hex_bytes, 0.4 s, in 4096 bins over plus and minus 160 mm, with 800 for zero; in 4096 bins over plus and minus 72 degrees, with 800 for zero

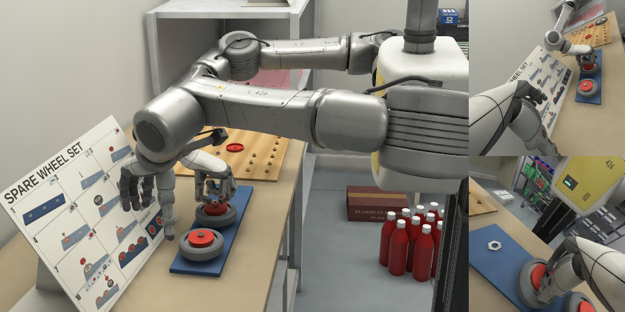R -69 640 1170, 0 100 -2, 100 0 -9, 5, tips 17 35 122, 18 66 124, 7 47 73, -11 45 65. L -149 477 830, 0 100 0, 55 0 -83, 104, tips 9 10 133, 25 -112 135, 6 -113 135, -11 -113 131. Base. Camera 708, -1 41 91, 100 4 0

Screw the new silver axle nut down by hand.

7FD80A7FD8027FB2CEF358008008008008008007FC8008258017F782B800800800800800800000800800800800800800800800800800800800800800800
